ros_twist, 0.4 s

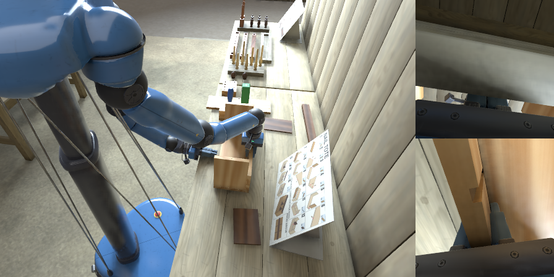R 568 -25 52, 0 -1 -100, -87 50 0, 20. L 420 63 18, 86 -50 -13, 50 87 0, 6. Base. Camera 85 -773 993, 24 68 -69, 94 -34 -1

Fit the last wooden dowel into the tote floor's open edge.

right_twist: {linear: {x: -0.009, y: 0.002, z: -0.003}, angular: {x: 0.00, y: 0.00, z: 0.00}}
right_gripper: {position: 0.000}
left_twist: {linear: {x: 0.016, y: -0.008, z: 0.004}, angular: {x: 0.01, y: -0.01, z: 0.00}}
left_gripper: {position: 0.000}
cmd_vel: {linear: {x: 0.000, y: 0.000}, angular: {z: 0.000}}
